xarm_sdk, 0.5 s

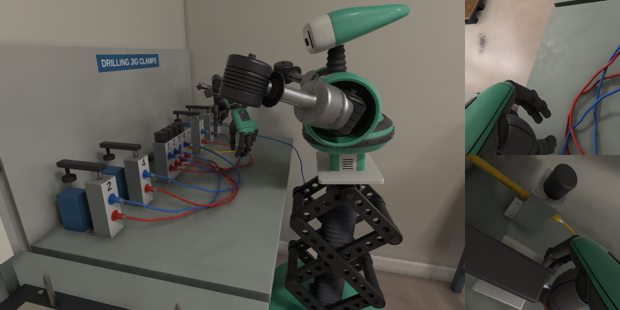R 572 -380 960, 2 37 -93, -8 -92 -37, 8, tips 12 36 123, 23 59 125, 6 59 125, -10 42 56, -22 42 51. L 342 140 1007, 23 -14 -96, 69 -67 26, 25, tips 15 -27 124, 24 -67 125, 6 -67 125, -10 -40 66, -21 -39 59. Base. Camera 141 968 1310, 23 -91 -35, -97 -25 0
right.set_servo_cartesian([571.9, -379.9, 960.2, -158.0, 0.8, -4.8])
right.set_gripper_position(73)
right.move_thumb(12.4, 35.6, 123.4)
right.move_index(23.3, 59.0, 124.8)
right.move_middle(5.9, 58.8, 124.9)
right.move_ring(-10.5, 42.2, 56.1)
right.move_little(-22.0, 41.5, 50.9)
left.set_servo_cartesian([342.2, 140.2, 1006.7, 165.1, -3.3, 46.8])
left.set_gripper_position(219)
left.move_thumb(15.1, -27.0, 124.2)
left.move_index(23.5, -66.6, 125.4)
left.move_middle(6.0, -66.9, 125.1)
left.move_ring(-9.6, -40.2, 65.6)
left.move_little(-21.4, -39.2, 59.5)
base.move(0.0, 0.0, 0.0)

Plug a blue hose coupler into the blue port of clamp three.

right.set_servo_cartesian([585.1, -372.3, 964.7, -157.9, 1.4, -9.4])
right.set_gripper_position(0)
right.move_thumb(19.3, 70.6, 105.9)
right.move_index(20.3, 41.0, 117.8)
right.move_middle(4.7, 40.3, 115.4)
right.move_ring(-10.7, 42.5, 56.0)
right.move_little(-21.2, 40.7, 51.3)
left.set_servo_cartesian([343.0, 140.6, 1006.3, 165.1, -3.2, 46.8])
left.set_gripper_position(218)
left.move_thumb(15.1, -26.5, 124.2)
left.move_index(23.6, -66.9, 124.7)
left.move_middle(6.1, -67.3, 125.0)
left.move_ring(-9.7, -39.8, 65.8)
left.move_little(-21.2, -39.2, 59.7)
base.move(0.1, 0.0, 0.0)
